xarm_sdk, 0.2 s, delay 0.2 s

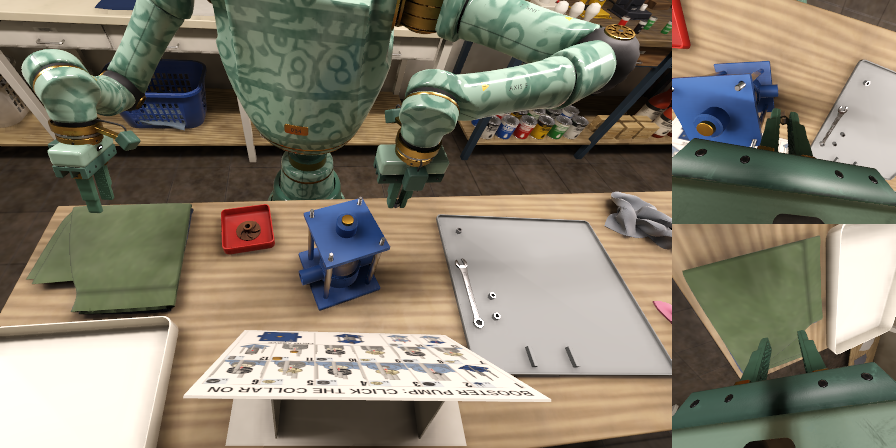R 445 -315 172, 34 -2 -94, 91 25 33, 38. L 363 245 212, -1 1 -100, -24 97 1, 12. Base. Camera 770 148 660, -59 -2 -81, -14 99 8
right.set_servo_cartesian([445.3, -315.3, 171.8, 160.9, 6.1, 103.0])
right.set_gripper_position(294)
left.set_servo_cartesian([362.9, 245.3, 211.8, 179.5, -0.4, -166.3])
left.set_gripper_position(93)
base.move(0.0, 0.0, 0.0)

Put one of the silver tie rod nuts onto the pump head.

right.set_servo_cartesian([445.3, -315.4, 171.7, 160.9, 6.0, 103.0])
left.set_servo_cartesian([358.1, 182.1, 233.4, 179.7, -0.5, -144.3])
left.set_gripper_position(3)
